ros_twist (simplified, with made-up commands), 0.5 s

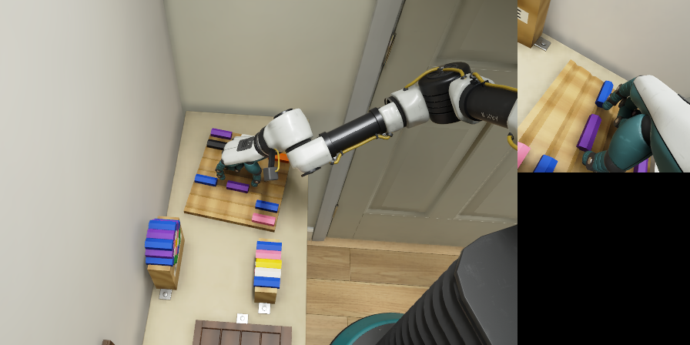R 368 -543 58, 3 4 -100, 86 -52 1, 42, tips 15 8 124, 15 85 126, 6 44 74, -10 40 66, -22 39 59. Camera 533 33 1040, -19 -50 -85, -95 32 2

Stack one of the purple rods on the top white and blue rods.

twist: {linear: {x: 0.000, y: -0.001, z: -0.052}, angular: {x: 0.00, y: 0.00, z: 0.00}}
gripper: {position: 0.035}
thumb: {thumb_x: 0.000, thumb_y: 0.010, thumb_z: 0.000}
index: {index_x: 0.000, index_y: -0.008, index_z: 0.000}
middle: {middle_x: 0.000, middle_y: 0.000, middle_z: 0.000}
ring: {ring_x: 0.000, ring_y: 0.000, ring_z: 0.000}
little: {little_x: 0.000, little_y: 0.000, little_z: 0.000}
